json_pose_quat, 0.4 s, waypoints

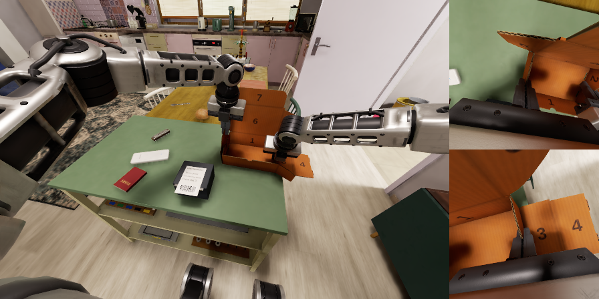R 558 -100 17, 43 -3 -90, -6 -100 0, 2. L 556 98 116, 14 6 -99, -2 -100 -7, 2. Base. Camera 119 16 433, 72 14 -68, 19 -98 0
{"right": {"position": [0.558, -0.100, 0.017], "rotation": [0.006, 0.975, -0.031, 0.222], "gripper": 0.002}, "left": {"position": [0.556, 0.098, 0.116], "rotation": [0.032, -0.997, 0.014, -0.071], "gripper": 0.002}, "base": [0.000, 0.000, 0.000]}

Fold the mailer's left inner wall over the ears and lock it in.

{"right": {"position": [0.555, -0.102, -0.003], "rotation": [0.010, 0.977, -0.030, 0.209], "gripper": 0.000}, "left": {"position": [0.557, 0.100, 0.117], "rotation": [0.025, -0.997, 0.009, -0.069], "gripper": 0.042}, "base": [0.000, 0.000, -0.001]}
